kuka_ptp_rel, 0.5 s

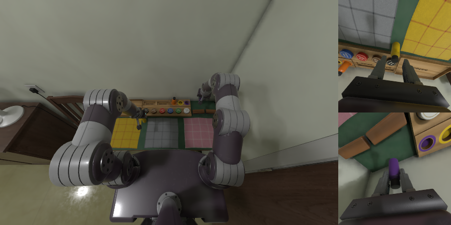R joints 7 54 20 70 -16 14 24, 619 -271 110, 37 -11 -92, 28 96 -1, 30. L joints 2 -3 81 81 -47 0 46, 431 201 118, 37 1 -93, -2 100 0, 45. Torso joints 785. Base. Head 0 58. Camera 13 0 846, 53 0 -85, 0 -100 0

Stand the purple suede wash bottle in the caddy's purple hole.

R: PTP_REL {A1 -7.45, A2 0.16, A3 -0.98, A4 1.91, A5 9.56, A6 -2.24, A7 -14.97}
R: GRIP(28.2)
